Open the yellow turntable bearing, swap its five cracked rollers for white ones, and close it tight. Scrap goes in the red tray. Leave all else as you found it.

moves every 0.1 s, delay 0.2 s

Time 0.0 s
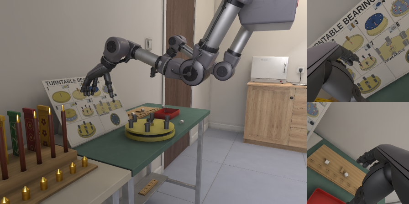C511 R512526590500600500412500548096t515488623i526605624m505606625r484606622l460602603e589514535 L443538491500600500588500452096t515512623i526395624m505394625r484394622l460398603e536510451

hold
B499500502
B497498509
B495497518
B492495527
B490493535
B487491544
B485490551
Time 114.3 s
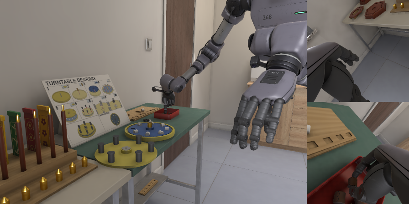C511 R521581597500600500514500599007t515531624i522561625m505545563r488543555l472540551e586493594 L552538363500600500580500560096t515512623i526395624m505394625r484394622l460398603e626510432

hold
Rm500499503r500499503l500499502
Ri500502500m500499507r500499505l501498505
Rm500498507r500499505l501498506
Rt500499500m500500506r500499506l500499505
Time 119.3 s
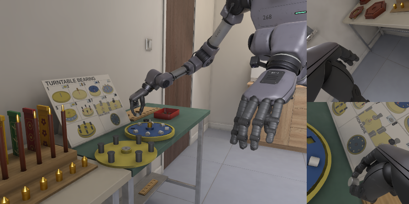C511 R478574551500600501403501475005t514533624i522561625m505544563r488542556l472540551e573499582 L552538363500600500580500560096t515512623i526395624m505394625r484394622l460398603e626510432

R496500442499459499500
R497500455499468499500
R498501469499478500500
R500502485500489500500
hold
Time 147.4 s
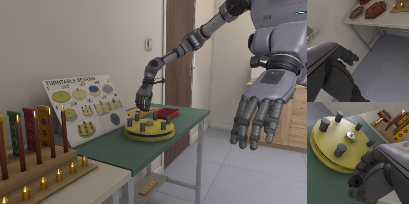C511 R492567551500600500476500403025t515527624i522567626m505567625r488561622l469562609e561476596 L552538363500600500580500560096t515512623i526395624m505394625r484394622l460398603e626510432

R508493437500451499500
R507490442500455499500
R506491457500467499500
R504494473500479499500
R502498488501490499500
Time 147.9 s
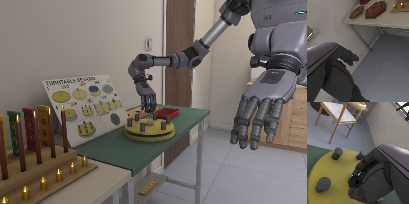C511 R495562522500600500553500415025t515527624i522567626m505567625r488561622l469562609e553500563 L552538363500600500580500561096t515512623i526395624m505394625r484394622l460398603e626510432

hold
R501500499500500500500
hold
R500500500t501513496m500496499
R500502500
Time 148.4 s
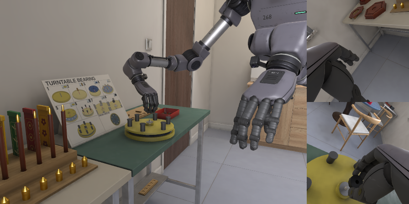C511 R496560512500600500573500432025t515527624i522567626m505567625r488561622l469562609e550502552 L552538363500600500580500560096t515512623i526395624m505394625r484394622l460398603e626510432

R500509500
R500516499
R500517499
R500514499
R500507500
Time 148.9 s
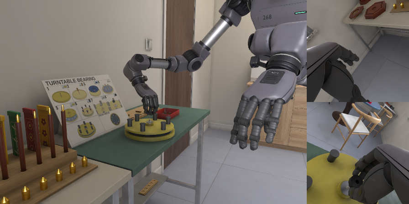C511 R496563512500600500573500432025t515528624i522567626m505568625r488561622l469562609e550503550 L552538363500600500580500560096t515512623i526395624m505394625r484394622l460398603e626510432

hold
R500500500
hold
R500501500
R500502500
R500504500
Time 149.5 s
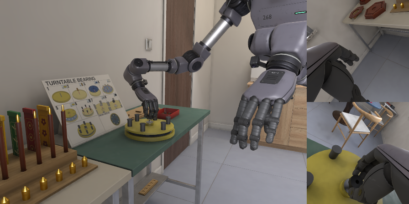C511 R496567512500600500573500432025t515528624i522567626m505568625r488561622l469562609e551503548 L552538363500600500580500560096t515512623i526395624m505394625r484394622l460398603e626510432

R500506500
R500506500
R500504500
hold
hold
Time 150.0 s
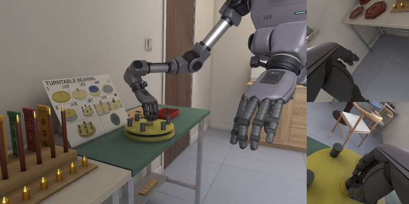C511 R496569512500600500573500432025t515528624i522567626m505568625r488561622l469562609e550504547 L552538363500600500580500560096t515512623i526395624m505394625r484394622l460398603e626510432

R500500500500512500500
R500500501500527500500t502511498i499492498
R501500501500541501500t502509498i499493498m500497499
R501500501500552501500t502508498
R501500500500557500500t501507499i500494499m500498500
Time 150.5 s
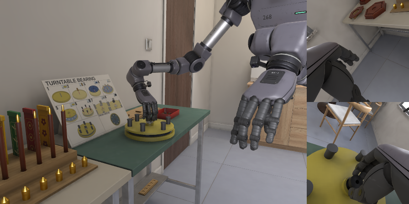C511 R496570512500600500554500416025t515527624i522567626m505568625r488561622l469562609e553504552 L552538363500600500580500560096t515512623i526395624m505394625r484394622l460398603e626510432

R501500500499557500500t501506499
R501500500499558501500
R501501499500557501500t501506499
R501501499500557501500t501504499i500495498m500498499
R501500499500558501500t501503500i500496499
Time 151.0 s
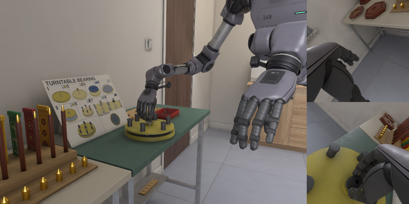C511 R497569512501600501466501406026t515527624i522568626m505568626r488561622l469562609e572505573 L552538363500600500580500560096t515512623i526395624m505394625r484394622l460398603e626510432

R501500499500558501500t501502499
R500501499501557501500t501504499i500495499m500497499
R499501499501558501500
R499500499501558500500t501506499i500494499m500496499
R499500499501559500500t502510498i499493498m500496499
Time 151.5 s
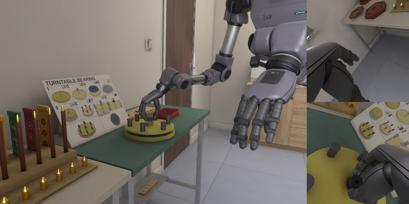C511 R496570511501600499400501491026t515527624i522568626m505569625r488561622l469562609e591517557 L552538363500600500580500560096t515512623i526395624m505394625r484394622l460398603e626510432

R499500500502557500500
R500500500502558500500
R500500500501556500500t501506499i500495499m500497499
R500500500501548500500t500502500i500498500m500499500
R500500500501533499500t500499500i500501500m500501500
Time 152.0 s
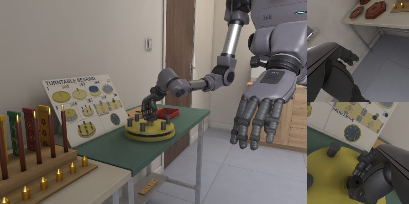C511 R496570511500600499442501582025t515527624i522567625m505568625r488561622l469562609e586520530 L552538363500600500580500560096t515512623i526395624m505394625r484394622l460398603e626510432

R501500499501507499500r500501500l500501500
R501500499501482499500t500499500i500501500m500501500r500502500l500502500
R503501500500461499500i500501500r500502500
R502500500500449500500t500497500i500503500m500503500r500504500l499503500
R501500501500444501500t500496500i500504500m500504500r500504500l499504500
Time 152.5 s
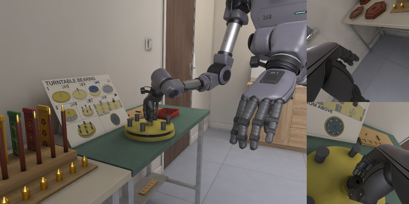C511 R496570511500600500464500593029t515526624i522569626m505570626r488562622l469563609e579518522 L552538363500600500580500560096t515512623i526395624m505394625r484394622l460398603e626510432

R501500500500442501500t500496500i500503500l499504500
R501500501500442500500i500501500m500500499r500505500l499506500
R501499501499442500500t500499500r499506500l499506500
R501499502499442500500m500499500
R501499502499443500500
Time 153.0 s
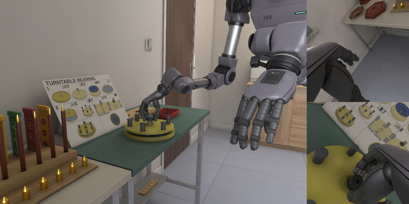C511 R496570511501600501401501512037t515521624i523573626m505573625r487569622l467570609e592520544 L552538363500600500580500560096t515512623i526395624m505394625r484394622l460398603e626510432

R500499501499443500500
R499499501499443499500
R499499502499443499500
R499499502499442499500
R498499501499443499500
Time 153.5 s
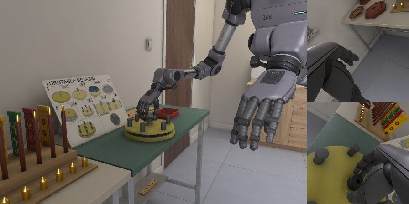C511 R497570511500600502431501427037t515521624i523573626m505573625r487573622l466573609e582510570 L552538363500600500580500560096t515512623i526395624m505394625r484394622l460398603e626510432

R498499500499442499500t500503500i500497500m500498500r500498500l500498500
R498498500499442498500t500506500i499494500m500495500r501494500l501495500
R499498500499444498500i499494500m500495500
R499498499500452498500t500502499i500498499m500500499r500495500l501495500
R500499500501467499500t500504499i500497499m500500499
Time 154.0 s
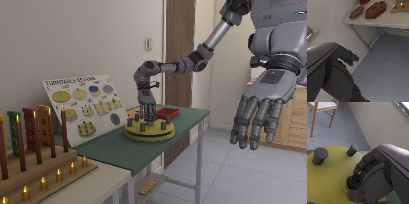C511 R496570512499600500538500408030t515525624i522570626m505570626r487569622l467570609e560504563 L552538363500600500580500560096t515512623i526395624m505394625r484394622l460398603e626510432

R501499501501492499500t501509497i500495498m500499499
R501499501501518499500t501512497i500494498m500497499
R501500501501540499500t500509498i500495499m500498500
R501500500500552500500t502510498i499493499m500496499r500498500l500498500
R502500500499556500500t502511498
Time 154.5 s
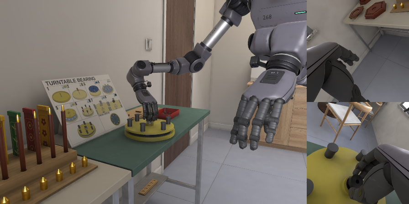C511 R496570512500600500554501416025t514528623i522568625m505569625r488565622l468566609e553504552 L552538363500600500580500560096t515512623i526395624m505394625r484394622l460398603e626510432

R502500499499559500500m500495499
R501500499499559500500t502511497i499492498l500499500
R501500498499559500500
R501500498500558501500
R500500498500559501500
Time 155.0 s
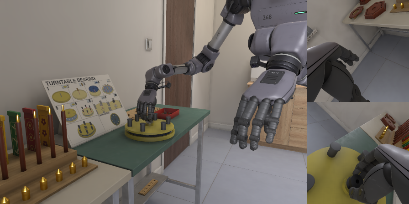C511 R497570512501600501458501409025t514529624i522568625m505569625r488563622l468564609e572505573 L552538363500600500580500560096t515512623i526395624m505394625r484394622l460398603e626510432

R500500498500558501500
R500500498500557501500
R499500499501558501500
R499500499501559500500
R499500499501558500500
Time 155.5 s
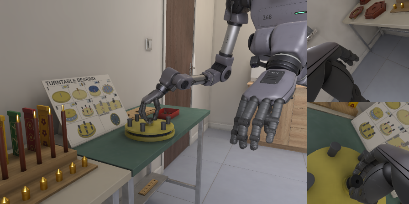C511 R497570511501600499400501491025t514528624i522568625m505569625r488563622l468564609e591517557 L552538363500600500580500560096t515512623i526395624m505394625r484394622l460398603e626510432

R498500499501557500500
R498500499501558500500
R499500500501556500500t502509498i500495499m500496499
R499499500501549500500t501503500i500498500m500499500
R499499500501537500500t501500500i500501500m500501500
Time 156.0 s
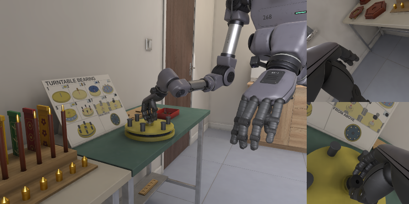C511 R496570511500600499441501581025t514528624i522567625m505569625r488563622l468564609e586520530 L552538363500600500580500560096t515512623i526395624m505394625r484394622l460398603e626510432

R500500500501521500500t501500500r500501500l500501500
R500500500t500499500i500501500m500501500r500502500l500502500
Ri500501500m500501500r500502500
Rt500497500i500504500m500503500r500504500l499503500
hold
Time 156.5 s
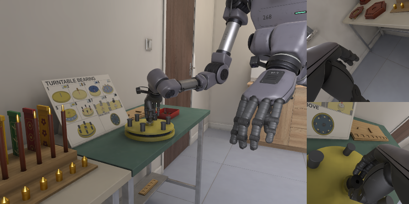C511 R496570511500600500482500598028t514526624i522569625m505571625r488565622l468565609e575517520 L552538363500600500580500560096t515512623i526395624m505394625r484394622l460398603e626510432

Rt500497500i500502500m500501500r500503500l499503500
R500500500500498500500t500498500r500505500l499505500
R500500500500487500500t501498500m500499500l499505500
R501500500500473500500
R502501500500458499500
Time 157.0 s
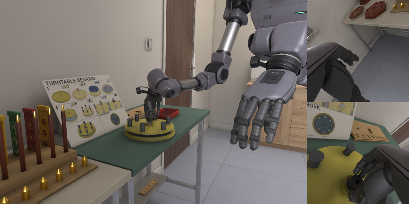C511 R496570511500600500481500598034t514523624i523572625m505573625r487569622l467569609e575517520 L552538363500600500580500560096t515512623i526395624m505394625r484394622l460398603e626510432

R502500500500447500500t500499500l500501500
R502500501500443500500
R502500501500443500500
R501500501499443501500
R501499501499443501500
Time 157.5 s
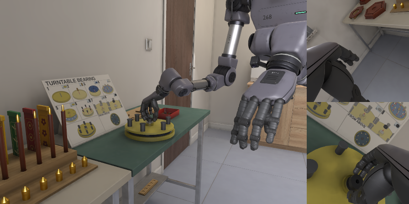C511 R496570511501600501418500557036t515522624i523572625m505572625r487572622l466573609e589521534 L552538363500600500580500560096t515512623i526395624m505394625r484394622l460398603e626510432

R501499502499444500500
R500499501499442499500
R500499501499442499500
R500499501498444500500
R500500501498443499500
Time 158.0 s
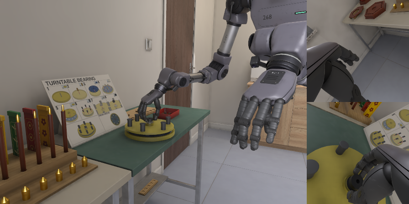C511 R497570511500600502409501458036t515521624i523572625m505572625r487572622l466573609e589515562 L552538363500600500580500560096t515512623i526395624m505394625r484394622l460398603e626510432

R498499502499443499500
R498498501499443499500
R499498500499443499500t500502500i500498500m500498500r500497500l500498500
R499499500499443499500t500505500i500495500m500495500r501494500l501495500
R498499500500445498500m500495500
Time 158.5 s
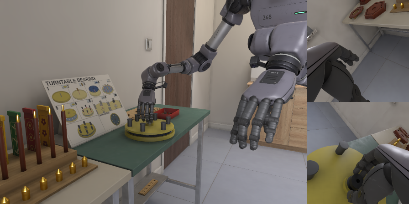C511 R497570512499600501500501400036t515521624i523572625m505572625r487572622l466573609e567504571 L552538363500600500580500560096t515512623i526395624m505394625r484394622l460398603e626510432

R499499499500453498500t500504500i500496500m500500499l501496500
R500498500500468498500t500501500i500498500m500499500r500497500l501496500
R501499501501495499500t500505499i500496499m500499500r500497500l501496500
R501500501501521500500t501510497i500494498m500496499
R501501501501541500500t500505499i500497499m500498499
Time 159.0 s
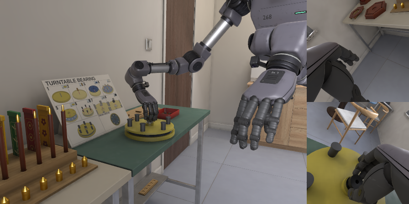C511 R496570512500600499569500428028t515526624i522569626m505569625r488565622l468566609e552504549 L552538363500600500580500560096t515512623i526395624m505394625r484394622l460398603e626510432

R501500501500553500500t501506499i500495499m500496499r500498500l500498500
R502500500499557500500t502507499i499494499
R502500500499558500500t502509498i499492498m500495499
R501500499499558500500t502510498
R501500499499558500500t502511497i499492498m500494498
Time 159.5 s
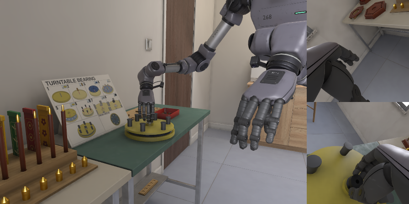C511 R496570512500600501496501400025t515528624i522568625m505569625r488562622l469563609e564504568 L552538363500600500580500560096t515512623i526395624m505394625r484394622l460398603e626510432

R501500498499559501500
R501500498500558501500
R500500498500559501500
R500500498500559501500
R500500498501559501500
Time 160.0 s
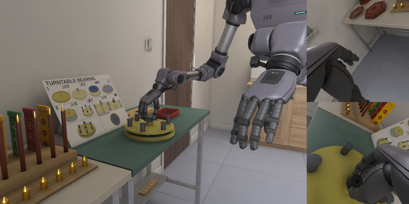C511 R497570511501600500412501453024t515528624i522568625m505568625r488562622l469563609e585513566 L552538363500600500580500560096t515512623i526395624m505394625r484394622l460398603e626510432

R499500499501559500500
R499500499501559500500
R499500499501557501500
R498500499501558500500
R498500499501555500500t502508498i500494499m500497499
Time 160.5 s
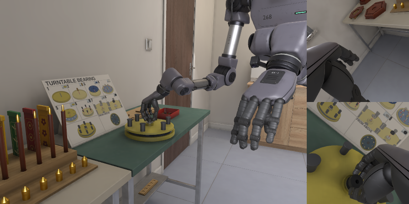C511 R496570511501600499415501553024t515528624i522567625m505568625r488562622l469563609e591521539 L552538363500600500580500560096t515512623i526395624m505394625r484394622l460398603e626510432

R499499499501547500500t501503500i500499500m500499500
R500499500501531500500t501500500i500501500m500501500
R500500500501505500500i500501500r500501500l500501500
R500500500500480499500t500499500i500501500m500501500r500502500l500502500
R502500500500459499500i500501500r500502500
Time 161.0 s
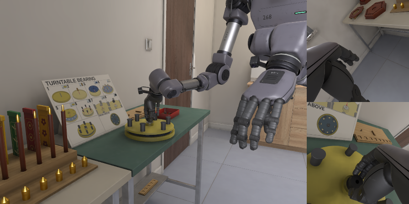C511 R496570511500600500476500597027t515527624i522569625m505569625r488562622l469563609e577517521 L552538363500600500580500560096t515512623i526395624m505394625r484394622l460398603e626510432

R501500500500448500500t500496500i500503500m500503500r500504500l499504500
R502500500500443501500
R502500501500442501500t500497500r500503500
R501500501499443500500t500498500m500500499r500504500l499504500
R501500501499443500500m500499500r499506500l499506500
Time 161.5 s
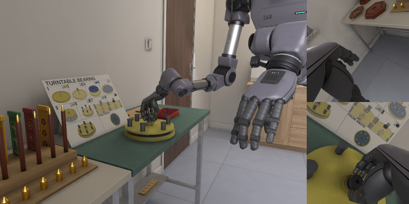C511 R496570510501600501413500548034t515523624i523572626m505573625r487567622l468567609e589521534 L552538363500600500580500560096t515512623i526395624m505394625r484394622l460398603e626510432

R500499501499443500500
R501499501499443500500
R500499501499444500500
R500500502499444499500
R499500502499442499500
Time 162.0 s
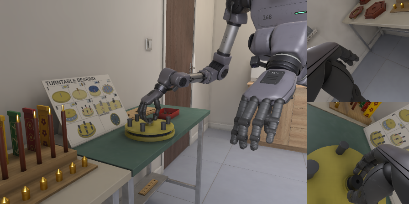C511 R497570511500600501409501458035t515522624i523572626m505572625r487573622l466573609e589515562 L552538363500600500580500560096t515512623i526395624m505394625r484394622l460398603e626510432

R498499502499442499500
R498498501499443499500
R499498500499442498500
R499498500499442498500
R499499499499445498500t500502500i500497500m500498500r500497500l500498500
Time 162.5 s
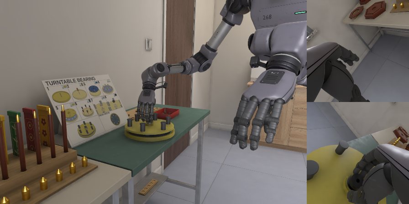C511 R496570512499600501500501400035t515522624i523572626m505572625r487573622l466573609e568505571 L552538363500600500580500560096t515512623i526395624m505394625r484394622l460398603e626510432

R500499499500455498500t500505500i499494500m500495500r501494500l501495500
R500499499500466499500m500495500
R500499500500481499500t500501501i500499500m500499500r500496500l501496500
Rt500502499i500498499m500500499r500496500l501495500
Rt501507498i500495498m500499499
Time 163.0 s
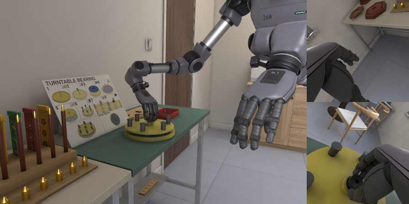C511 R496570512499600499572500430027t515526624i522568626m505568626r487567622l467569609e552504549 L552538363500600500580500561096t515512623i526395624m505394625r484394622l460398603e626510432

Rt501510497i499493498m500497499
R500499500501503500500
R501499500501514500500t501510498i499493499m500496499r500498500l500499500
R501500501500527500500
R501500501500542500500t501508498i500494499l500499500
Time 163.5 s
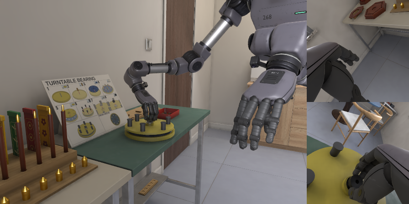C511 R496570512500600500571500430025t515528624i522567625m505568625r488564622l468564609e551504547 L552538363500600500580500560096t515512623i526395624m505394625r484394622l460398603e626510432

R501500500500552500500t502509498i499493498m500496499
R501500500500557500500t502511498i499492498m500495499
R501500500499558501500
R501500499499559501500t502511497
R501500499499558501500t502510497i499493498
